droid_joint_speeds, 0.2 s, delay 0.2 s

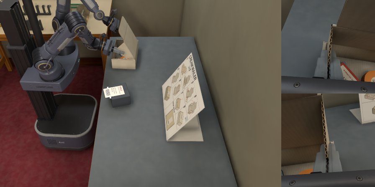R joints -21 49 21 123 47 -79 -38, 511 -8 911, 95 -5 -29, -7 -100 -3, 2. L joints -37 18 -36 128 29 -20 -31, 516 210 930, 82 3 -58, 6 -100 3, 2. Torso joints 428. Base. Camera 708 -1362 1873, -4 71 -70, 100 6 0

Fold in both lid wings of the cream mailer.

[0.00, 0.05, -0.08, 0.06, -0.17, -0.09, 0.04, 1.00, 0.13, -0.01, 0.05, 0.05, -0.30, -0.07, 0.11, 1.00, 0.000, 0.000, 0.000, 0.00]
